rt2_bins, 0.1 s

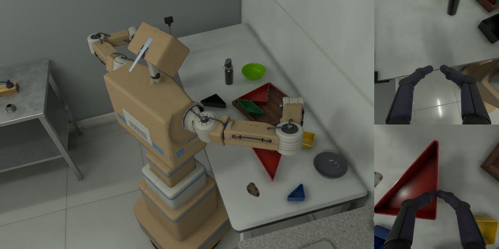R 321 -377 75, -10 26 -96, 93 37 1, 0, tips 0 -6 145, 0 7 146. L 405 395 119, 48 -38 -79, -62 -79 0, 14, tips 0 15 147, 0 -15 147. Base. Camera -504 -906 1290, 40 56 -73, 73 -67 -11

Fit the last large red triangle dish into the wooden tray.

0 128 128 143 128 128 128 254 128 128 128 128 128 128 128 128 128 128 128 128 227 128 128 128 128 128 128 128 128 128
